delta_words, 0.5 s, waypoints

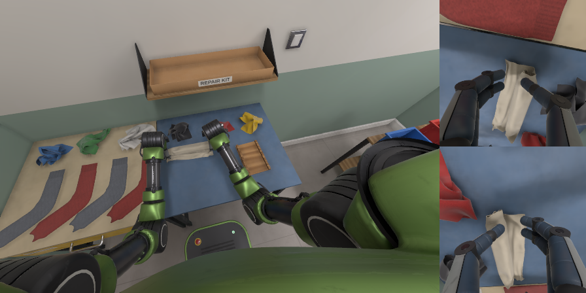R -43 751 474, 0 100 0, 22 0 -98, 26, tips 0 -22 146, 12 21 147, -12 21 147. L -288 751 421, 0 100 0, -31 0 95, 26, tips 0 22 145, 12 -21 146, -12 -21 147. Base. Camera 1604, 0 85 52, 100 0 0

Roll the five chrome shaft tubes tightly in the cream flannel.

R left 10 down 1 near 4 tipaway 2 close 15t500509500i500493500m500492500 L right 14 down 1 tipaway 2 cw 1 close 12t500493500i500507500m500507500 B500500500
